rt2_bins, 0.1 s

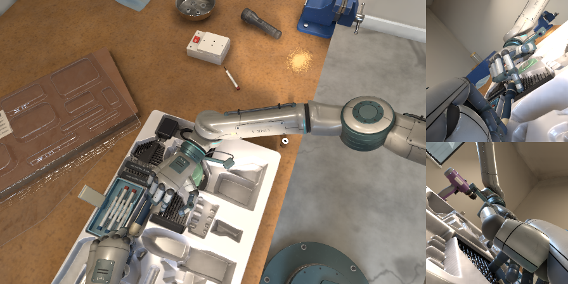R 635 101 68, 6 68 -73, 4 73 68, 0, tips 72 80 65, 17 51 120, 6 37 87, -8 32 78, -20 32 71. L 645 202 78, 22 -40 -89, -39 81 -45, 0, tips 22 -45 80, 19 -42 115, 6 -36 86, -9 -32 78, -20 -32 71. Camera 440 162 738, 25 -36 -90, -84 -54 -2

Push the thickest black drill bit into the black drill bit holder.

0 133 132 126 127 129 128 255 128 128 128 128 128 128 128 128 128 128 128 128 128 128 128 128 127 134 127 126 129 255 128 128 128 128 128 128 128 128 128 128 128 128 128 128 128
